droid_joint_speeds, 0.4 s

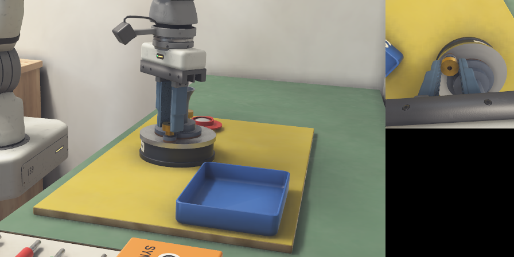R joints 28 20 100 0 60 -78, 510 -243 85, 0 0 -100, -76 65 0, 25. Torso joints 382. Camera 694 -1129 325, -16 95 -27, 98 18 4

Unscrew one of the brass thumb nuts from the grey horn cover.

[0.00, 0.00, 0.00, -0.01, 0.00, -1.98, 1.00, 0.000]
